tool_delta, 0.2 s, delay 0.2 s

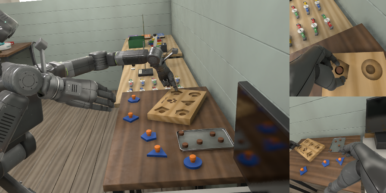R -176 281 709, 4 64 77, 100 2 -7, 96, tips 15 -12 123, 21 106 124, 4 106 125, -13 107 122, -28 104 102. L 128 500 1300, 41 85 -33, -10 -32 -94, 18, tips 15 -24 124, 15 -70 125, 7 -43 74, -10 -41 66, -21 -39 60. Camera 1377, -3 38 92, 100 8 0

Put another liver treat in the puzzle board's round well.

R500500500500500500500 L510540509500501503501t500500500i499500500m500500499r500500500l500500500
